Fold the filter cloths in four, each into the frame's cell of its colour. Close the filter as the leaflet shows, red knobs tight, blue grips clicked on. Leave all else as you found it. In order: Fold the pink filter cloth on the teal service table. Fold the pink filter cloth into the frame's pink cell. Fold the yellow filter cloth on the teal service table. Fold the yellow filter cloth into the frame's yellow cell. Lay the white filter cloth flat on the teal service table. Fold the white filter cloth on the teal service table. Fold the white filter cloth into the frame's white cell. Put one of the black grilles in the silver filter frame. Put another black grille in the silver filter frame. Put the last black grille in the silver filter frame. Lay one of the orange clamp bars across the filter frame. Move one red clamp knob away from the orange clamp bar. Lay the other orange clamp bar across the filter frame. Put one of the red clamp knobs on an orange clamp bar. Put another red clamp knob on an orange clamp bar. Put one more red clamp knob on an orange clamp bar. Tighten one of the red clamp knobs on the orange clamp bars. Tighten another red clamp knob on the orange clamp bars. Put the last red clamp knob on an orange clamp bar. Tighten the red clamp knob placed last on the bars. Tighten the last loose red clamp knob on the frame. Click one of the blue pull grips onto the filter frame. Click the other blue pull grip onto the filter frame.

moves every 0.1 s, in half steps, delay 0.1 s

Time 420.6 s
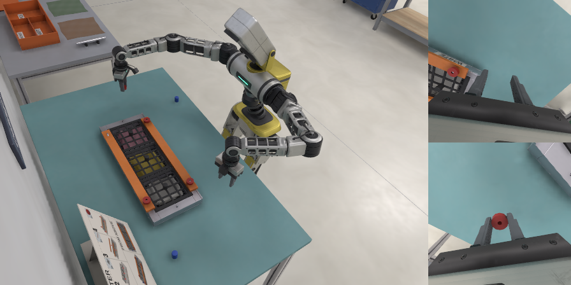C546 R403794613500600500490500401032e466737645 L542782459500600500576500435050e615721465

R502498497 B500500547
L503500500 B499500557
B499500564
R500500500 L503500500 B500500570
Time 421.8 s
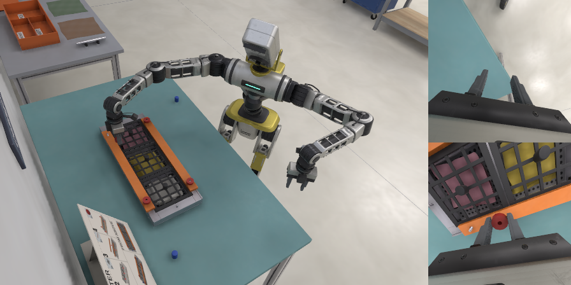C546 R419794512500600500545500411032e455737573 L619782459500600500599500486050e678721504

R499500503 L497500499 B500500528
R499500503 B500500515
R497500503 L496500499
R497500503
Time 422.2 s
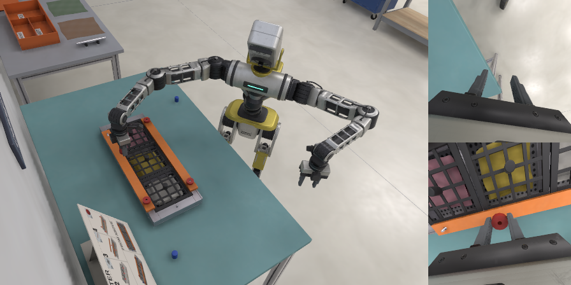C546 R425794501500600500552500414032e456737567 L628782462500600500600500493050e682721510

hold
hold
hold
R500500500 E492499
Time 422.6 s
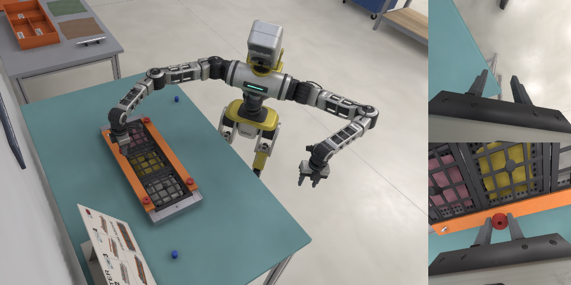C546 R425794502500600500551500414032e455737567 L628782462500600500600500493050e682721509

E468495
E435491
E404486
E384483
